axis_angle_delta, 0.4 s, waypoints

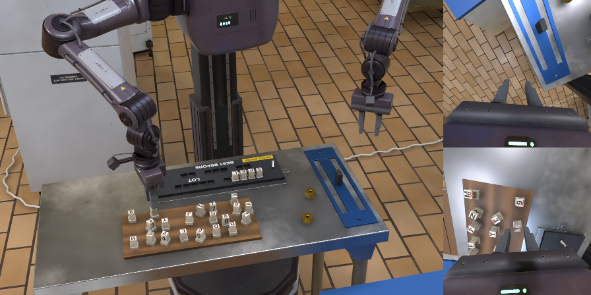R 405 -367 70, 0 0 -100, -100 -6 0, 28. L 405 295 120, 0 0 -100, -68 -73 0, 34. Base. Camera 1735 -615 1118, -79 27 -55, 35 94 -4

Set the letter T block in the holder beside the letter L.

right position: 0.0 0.1 -3.2
left position: 0.0 0.0 0.0
base: 0.0 0.0 0.0
